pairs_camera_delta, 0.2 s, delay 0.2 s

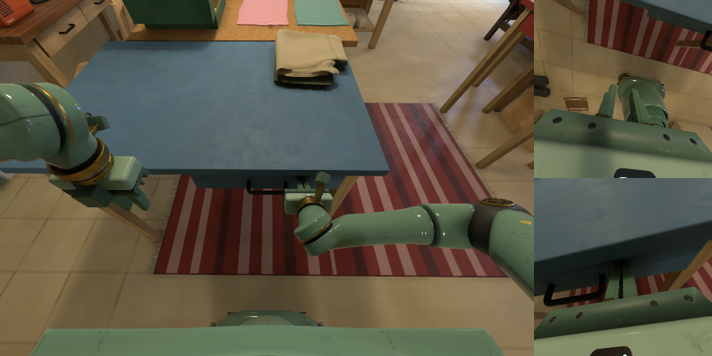R 99 14 600, -1 -46 89, 100 0 1, 3. L -258 50 407, 0 54 84, 100 0 0, 24. Base. Head 0 57. Camera 1230, 0 -54 -84

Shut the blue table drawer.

R: position x=+0 y=-11 z=+8 rotation rx=+1.5 ry=+0.0 rz=+0.1 grip=+3 | L: position x=+0 y=+0 z=+0 | base forward=+0 left=+0 turn_left=+0.0
